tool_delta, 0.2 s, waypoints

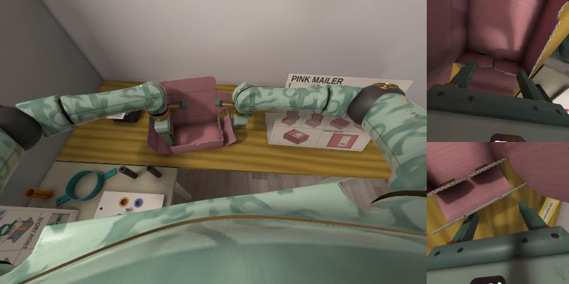R 101 510 392, 0 93 36, -1 -36 93, 80. L -185 521 322, 1 100 -1, 17 -1 -99, 79. Base. Head -8 62. Camera 1378, 0 88 47, 100 0 0

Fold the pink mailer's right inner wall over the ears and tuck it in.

R523502484498497509501 L498500508500500500500 B500500500
